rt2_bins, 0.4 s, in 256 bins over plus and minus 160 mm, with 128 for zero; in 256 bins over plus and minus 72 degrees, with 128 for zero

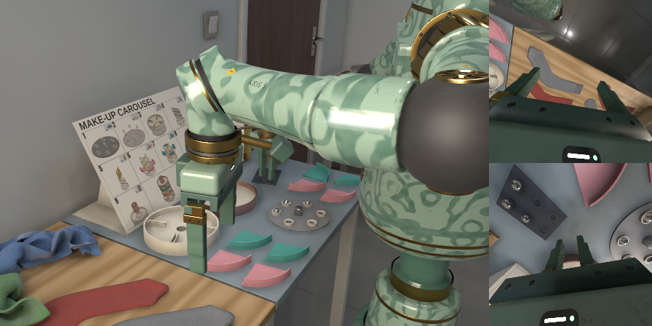R 419 -367 830, -1 0 -100, -86 51 1, 25. L 328 401 1082, -1 -1 -100, 0 100 -1, 110. Base. Camera 148 945 1440, 23 -89 -40, -96 -26 3

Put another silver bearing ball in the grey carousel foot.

0 152 72 128 129 129 128 197 128 128 128 128 128 128 0 128 128 128
